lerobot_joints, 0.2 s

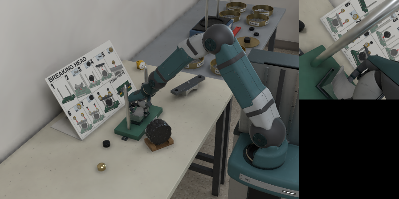R joints 104 30 108 3 -17, -80 -565 56, -18 0 -98, -2 -100 0, 28, tips 14 15 124, 14 73 125, 7 44 63. Torso joints 546. Base. Camera 1068 116 1013, -73 -40 -56, -45 89 -5
{"j1.pos": 104.4, "j2.pos": 30.2, "j3.pos": 108.3, "j4.pos": 3.3, "j5.pos": -16.5, "grip.pos": 30, "thumb_x.pos": 13.7, "thumb_y.pos": 15.4, "thumb_z.pos": 124.4, "index_x.pos": 14.3, "index_y.pos": 73.3, "index_z.pos": 125.0, "middle_x.pos": 6.6, "middle_y.pos": 44.5, "middle_z.pos": 63.1, "t1.pos": 546.4, "forward.pos": 0.0, "left.pos": 0.0, "turn_left.pos": 0.0}

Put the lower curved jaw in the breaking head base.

{"j1.pos": 104.4, "j2.pos": 30.7, "j3.pos": 106.3, "j4.pos": 7.0, "j5.pos": -16.4, "grip.pos": 14, "thumb_x.pos": 18.7, "thumb_y.pos": 54.4, "thumb_z.pos": 112.4, "index_x.pos": 20.8, "index_y.pos": 35.3, "index_z.pos": 110.3, "middle_x.pos": 6.6, "middle_y.pos": 44.6, "middle_z.pos": 63.1, "t1.pos": 546.7, "forward.pos": 0.0, "left.pos": 0.0, "turn_left.pos": 0.0}
